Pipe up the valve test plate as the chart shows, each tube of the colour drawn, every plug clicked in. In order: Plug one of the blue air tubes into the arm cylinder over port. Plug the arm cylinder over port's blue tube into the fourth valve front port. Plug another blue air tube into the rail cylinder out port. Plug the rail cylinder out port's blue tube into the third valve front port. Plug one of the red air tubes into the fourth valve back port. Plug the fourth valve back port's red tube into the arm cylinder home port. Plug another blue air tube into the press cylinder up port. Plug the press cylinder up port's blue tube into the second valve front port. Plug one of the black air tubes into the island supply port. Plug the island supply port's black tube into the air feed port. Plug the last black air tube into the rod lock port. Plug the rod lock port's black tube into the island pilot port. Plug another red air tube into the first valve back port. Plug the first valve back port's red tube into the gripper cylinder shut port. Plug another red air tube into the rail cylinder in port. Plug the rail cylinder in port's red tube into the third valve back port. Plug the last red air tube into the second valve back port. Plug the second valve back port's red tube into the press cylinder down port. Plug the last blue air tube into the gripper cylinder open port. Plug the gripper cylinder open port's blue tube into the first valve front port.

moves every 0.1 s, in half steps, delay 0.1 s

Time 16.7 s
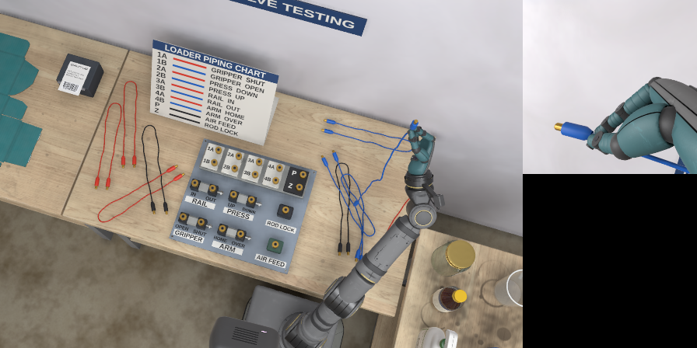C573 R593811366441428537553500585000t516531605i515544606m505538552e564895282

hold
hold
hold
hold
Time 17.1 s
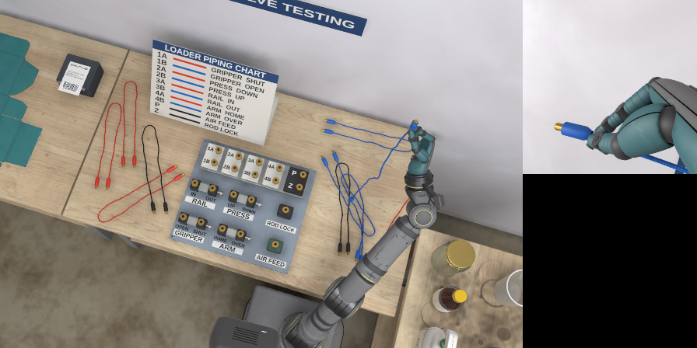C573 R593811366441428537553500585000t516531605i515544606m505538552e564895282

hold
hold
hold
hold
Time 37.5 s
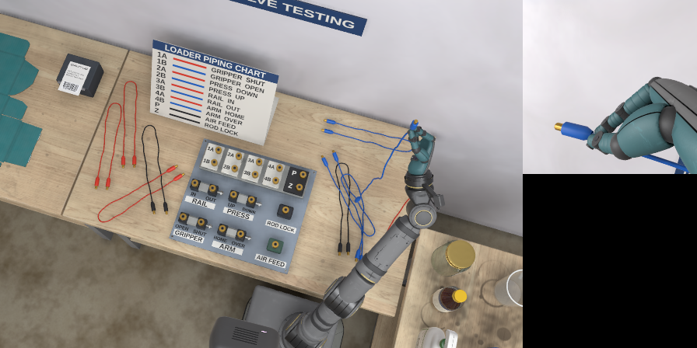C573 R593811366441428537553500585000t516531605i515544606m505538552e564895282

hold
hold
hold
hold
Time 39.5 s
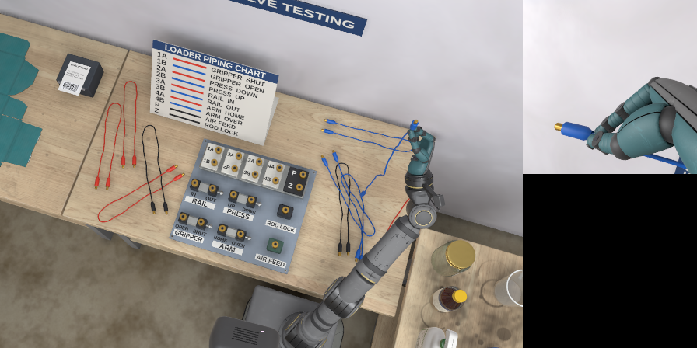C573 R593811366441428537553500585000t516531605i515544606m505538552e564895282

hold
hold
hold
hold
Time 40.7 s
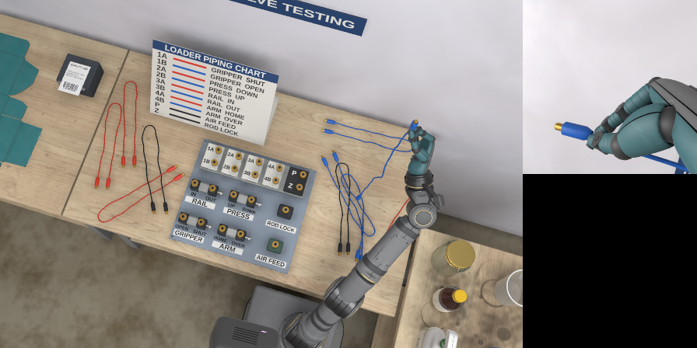C573 R593811366441428537553500585000t516531605i515544606m505538552e564895282

hold
hold
hold
B497502500
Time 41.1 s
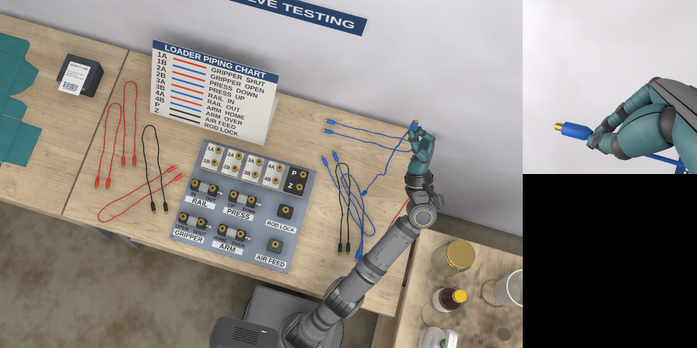C573 R593811366441428537553500585000t516531605i515544606m505538552e564895282

B489509500
R500498500 B478519500
B467529500
B458536500
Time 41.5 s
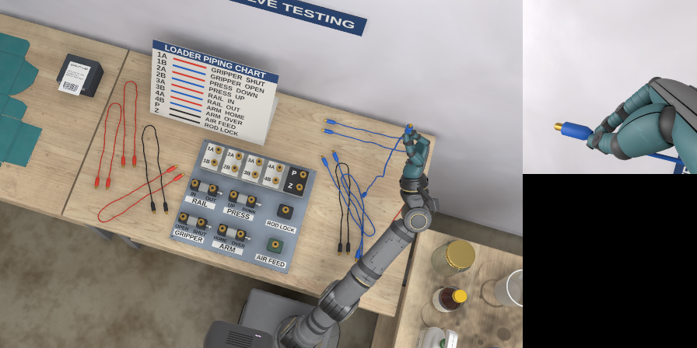C573 R588811362441428537553500585000t516531605i515544606m505538552e560896279

B453541500
B452542500
B455540500
B460534500
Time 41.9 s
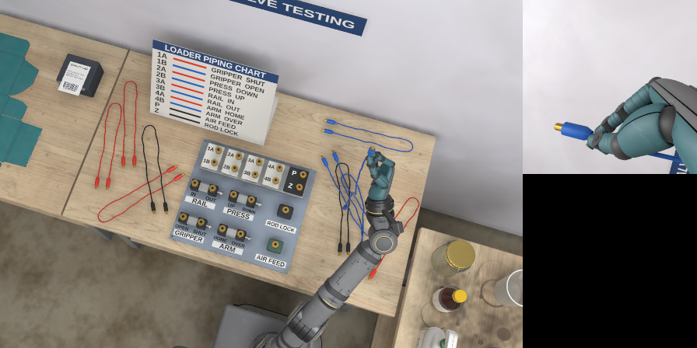C573 R566810349441428537553500585000t516531605i515544606m505538552e540896267

B469526500
B480516500
hold
hold
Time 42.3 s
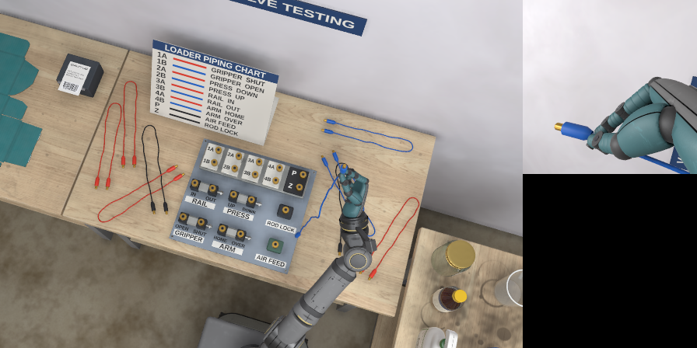C573 R553810340441428536553500585000t516531605i515544606m505538552e526896258

hold
hold
hold
hold
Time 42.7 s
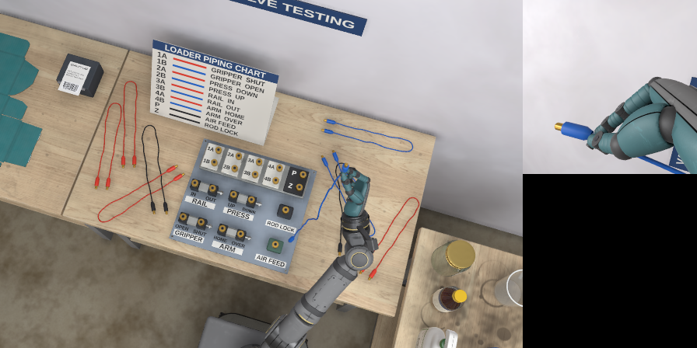C573 R554810341441428537553500585000t516531605i515544606m505538552e525896257

hold
hold
hold
hold
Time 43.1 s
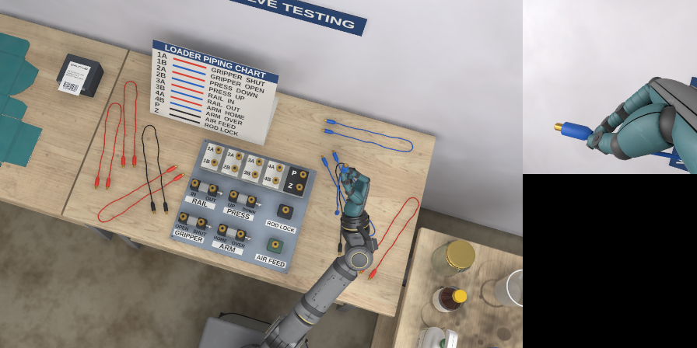C573 R554811341441428537553500585000t516531605i515544606m505538552e525896257

hold
hold
hold
hold
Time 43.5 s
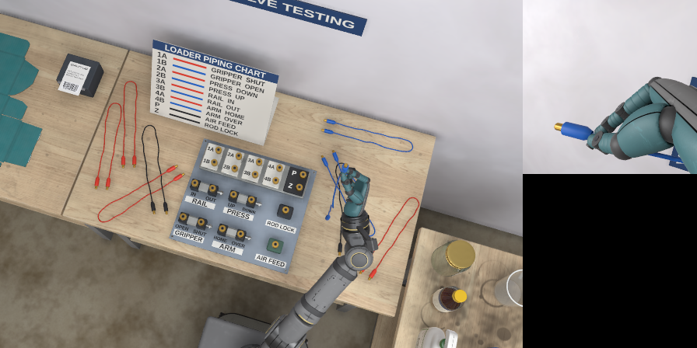C573 R554811341441428537553500585000t516531605i515544606m505538552e525896257

hold
hold
hold
hold
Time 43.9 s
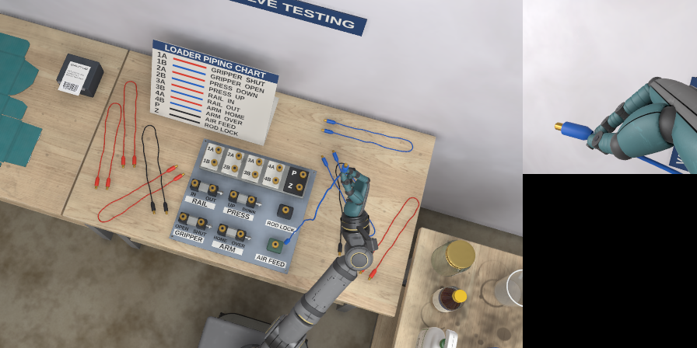C573 R554811341441428537553500585000t516531605i515544606m505538552e525896257

R504516493499498498500
R507530481496494493500
R513540454491486486500
R517538430489480479500
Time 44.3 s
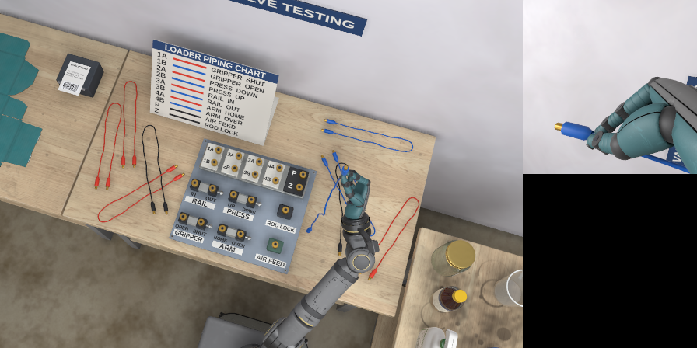C573 R554812340440429537552500585000t516531605i515544606m505538552e524895256

R521542411486474474500
R523550405487472470500
R524570427487470470500
R523590456489472471500
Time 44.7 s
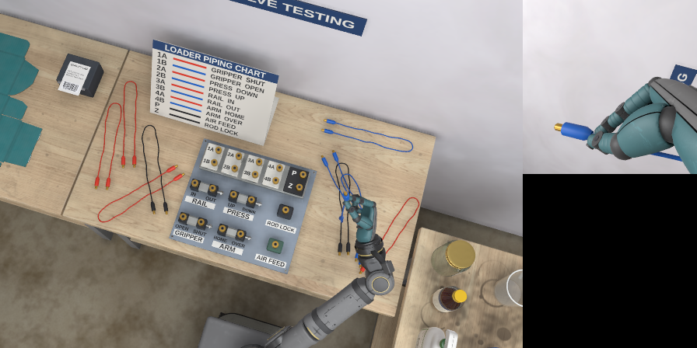C573 R557821326426441532540500592000t516531605i515544606m505538552e526894251

R520602484493478480500
R515602497
R508584502
R504566501
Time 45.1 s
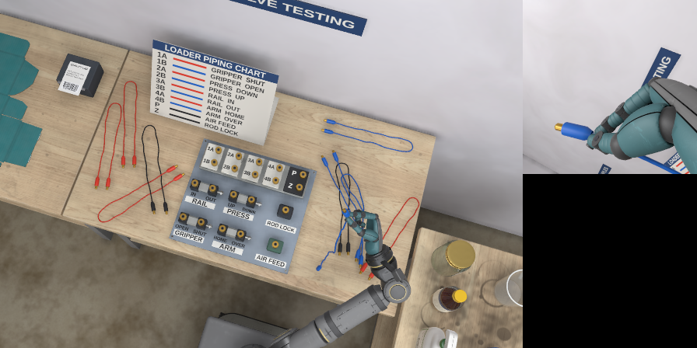C573 R560837322417451525529500596000t516531605i515544606m505538552e529895249

R501540502499500498500
hold
hold
hold
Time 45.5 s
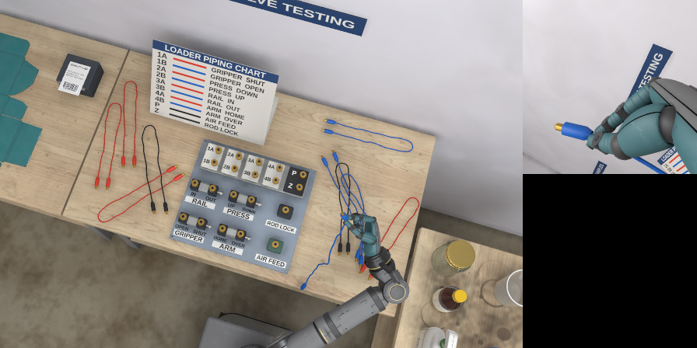C573 R560843322416452525529500596000t516531605i515544606m505538552e526893248

hold
hold
hold
hold
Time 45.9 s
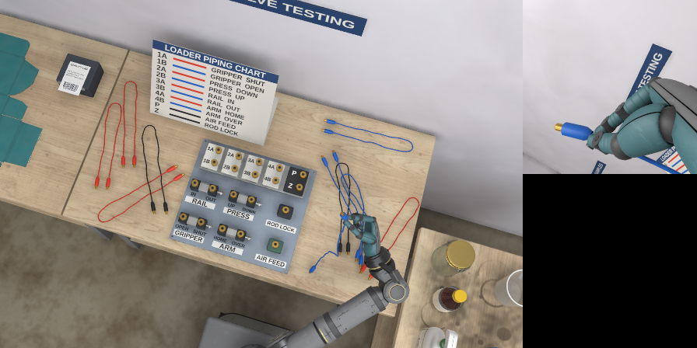C573 R560843322416452525529500596000t516531605i515544606m505538552e526893248

hold
hold
hold
hold
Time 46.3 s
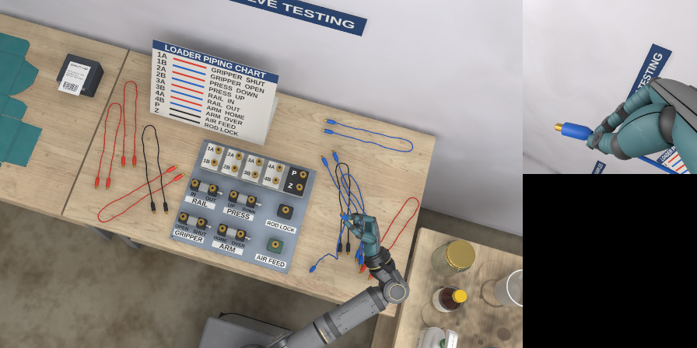C573 R560843322416452526529500596000t516531605i515544606m505538552e526893248

hold
hold
hold
hold
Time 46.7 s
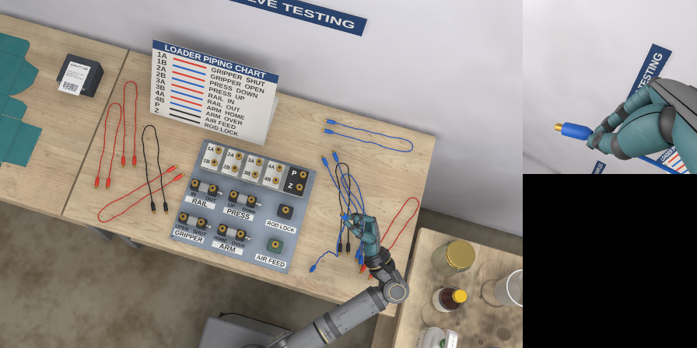C573 R560843322416452526529500596000t516531605i515544606m505538552e526893248

hold
hold
hold
hold
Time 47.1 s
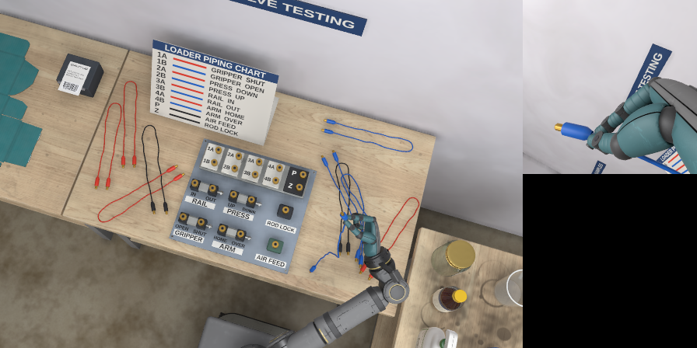C573 R560843322416452526529500596000t516531605i515544606m505538552e526893248

hold
hold
hold
hold
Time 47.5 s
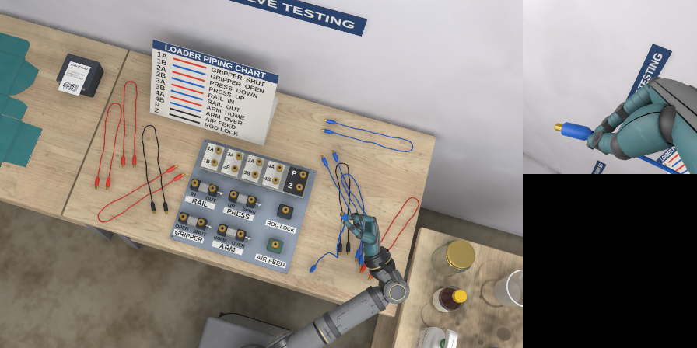C573 R560843322416452526529500596000t516531605i515544606m505538552e526893248

hold
hold
hold
hold
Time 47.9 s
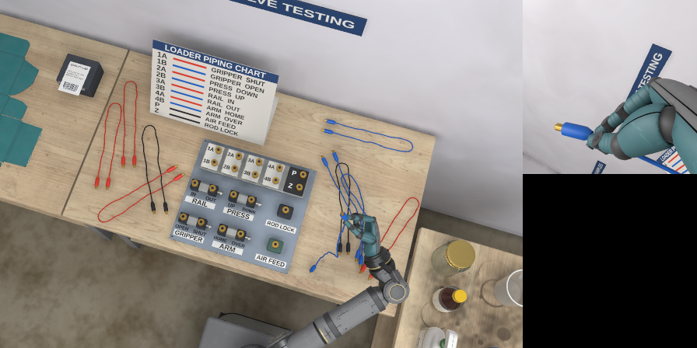C573 R560843322416452526529500596000t516531605i515544606m505538552e526893248

R491502519498510491500
R481504539494522484500
R469512569489532471500
R462522592481538458500
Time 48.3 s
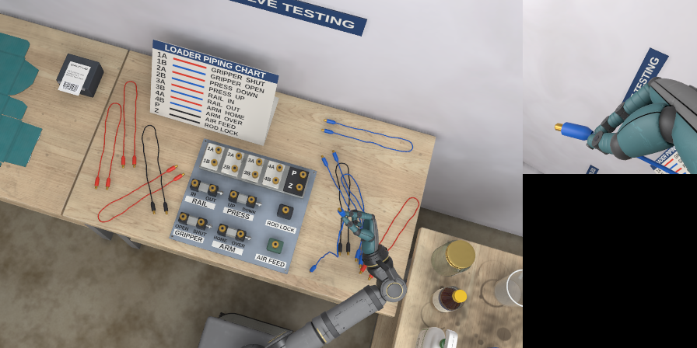C573 R559844324416455529533500594000t516531605i515544606m505538552e525893248

R455536613472536446500
R445546625465534438500
R431556625460530435500
R414562619458526434500
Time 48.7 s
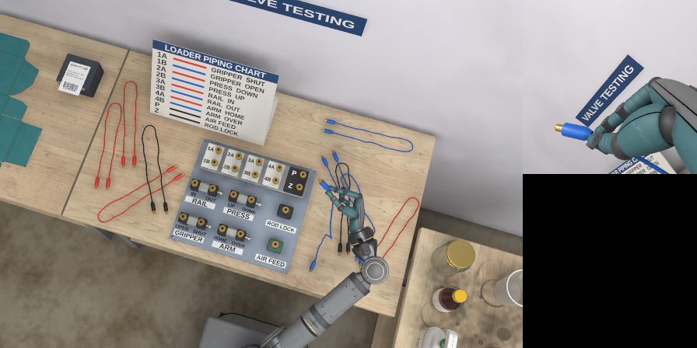C573 R551851344415487552552501585000t516531605i515544606m505538552e523893250

R397568605456522436500
R382570589455520438500
R370574570454516442500
R362574551454514442500
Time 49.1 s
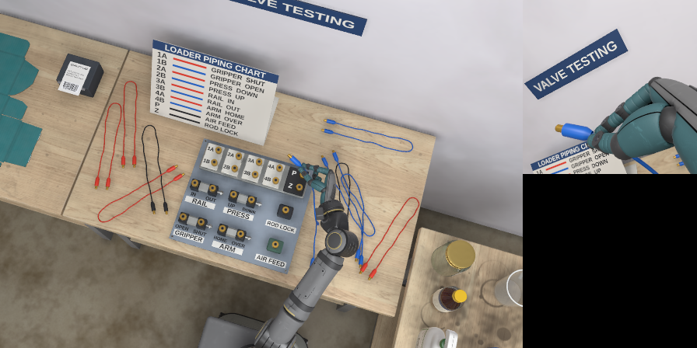C573 R534863361425530559562501578000t516531605i515544606m505538552e519893255

R360580526450512441500
R363582504447512438500
R375580480443510437500
R392578462441510437500
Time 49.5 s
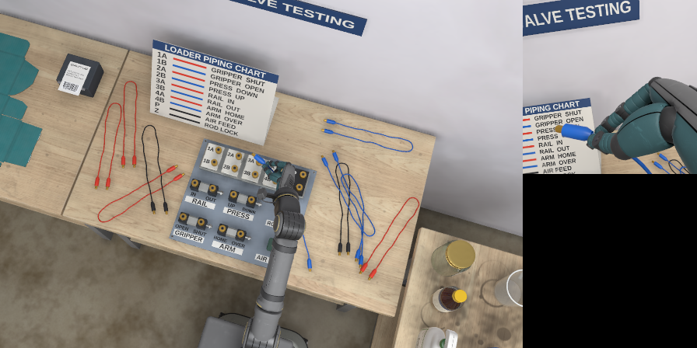C573 R515876365441562552567500574000t516531605i515544606m505538552e510892257

R416574449441508439500
R437570438441508439500
R457568432441506439500
R474570428438506440500
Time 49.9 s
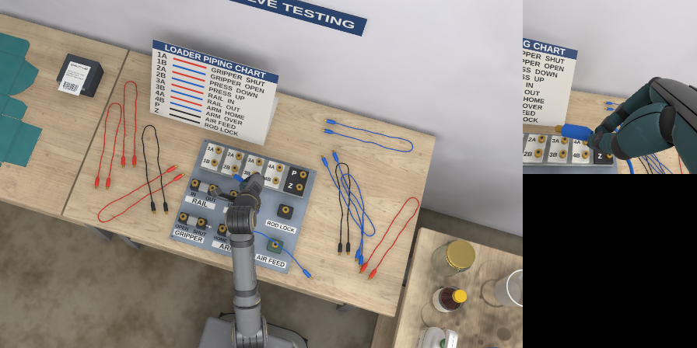C573 R499890356474593526571500571000t516531605i515544606m505538552e503893260

R489584427438504440500
R499600428439504444500
R505624437450502453500
R508642448461502464500
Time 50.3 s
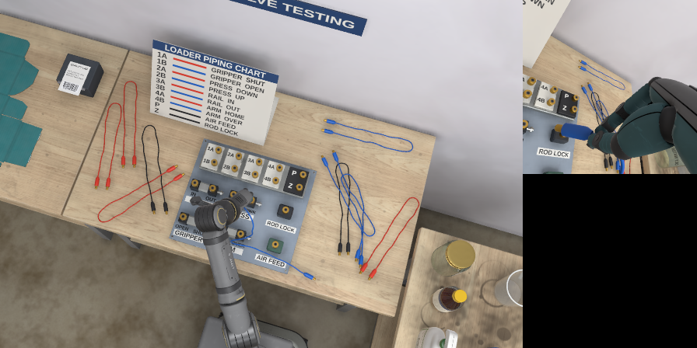C573 R497904344507600494573500569000t516531605i515544606m505538552e497894260

R508658467476502478500
R507666481
R506670491495500497500
R503668495
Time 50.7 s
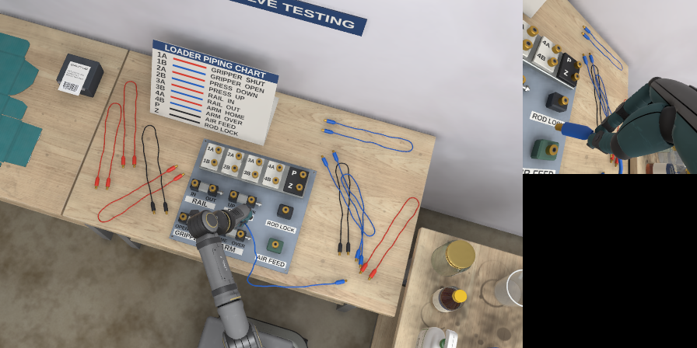C573 R499929338519596480573499568000t516532605i515544606m505538552e498892254

R503658497
R502644499
R502618500
R502592500
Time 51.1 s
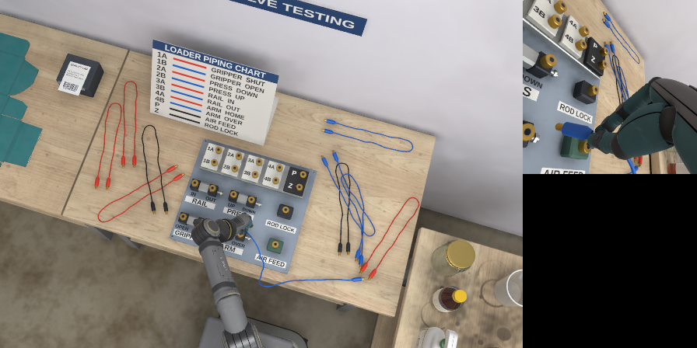C573 R499952337520596480573499568000t517532605i515544606m505538552e498892254

R502554500
R502528500
hold
hold
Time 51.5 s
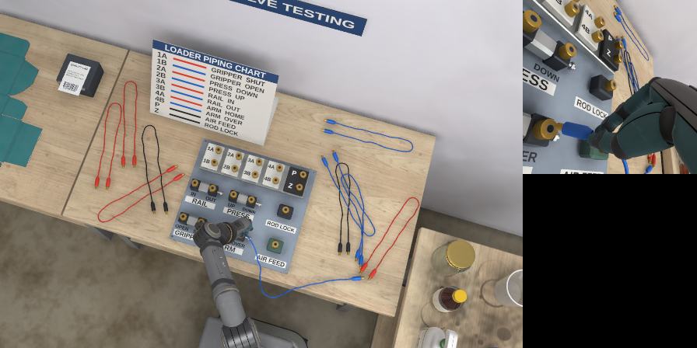C573 R499964337520596480573500568000t517532605i515544606m505538552e497893257

hold
hold
hold
hold
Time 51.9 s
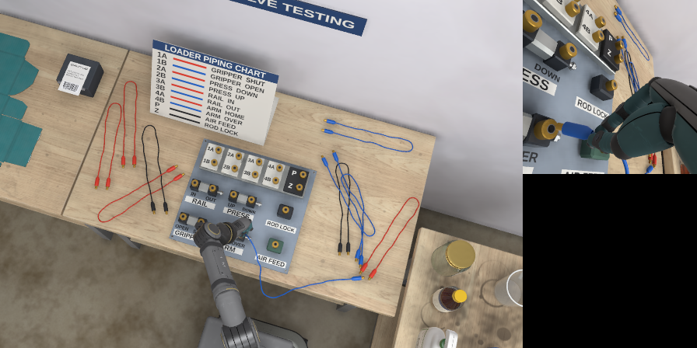C573 R499964337519596480573500568000t517532605i515544606m505538552e497893257

R500502498
R501506496
R501510496
R500512498
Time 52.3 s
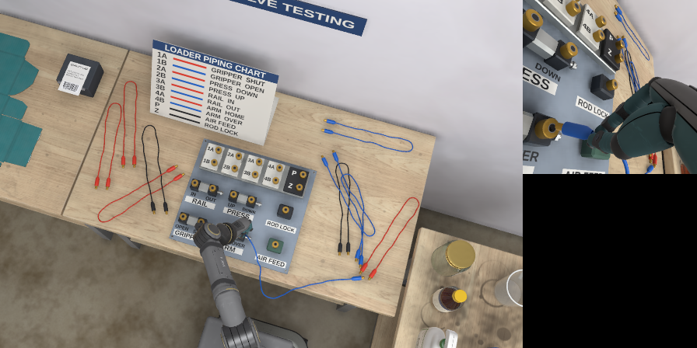C573 R499965337519596480573500568000t517532605i515544606m505538552e497893257

R500510500
R500510500
R502508500
R502508500
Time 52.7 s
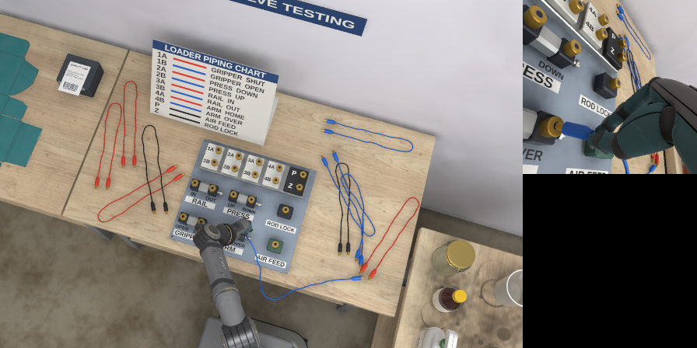C573 R498967337519596480573500568000t517532605i515544606m505538552e497893257

hold
hold
R500502502t497510497i500491497m500500501
Rm500500502
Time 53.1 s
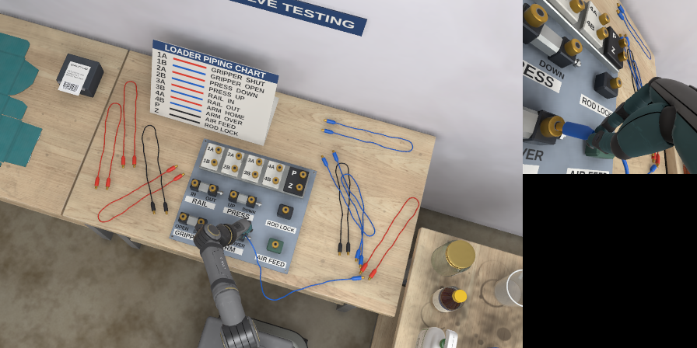C573 R499967337519596480573500568000t516532605i515544606m505538552e497893257

Rm500499502
Rm500499502
hold
R500502502
R497500505
R491500510
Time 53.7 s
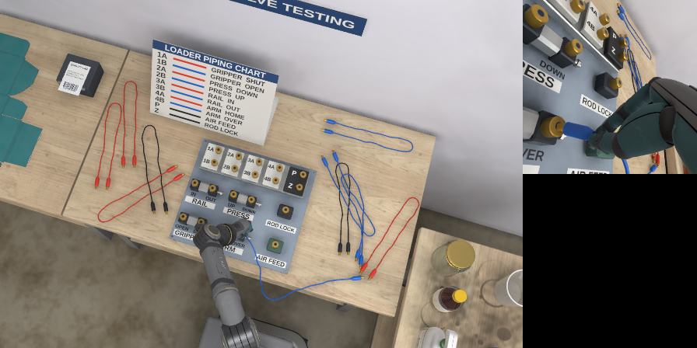C573 R498967337519596480573500568000t516532605i514544606m505537555e497893257

R488500516
R486500515t498509497
R488502516
R491504510508500508500
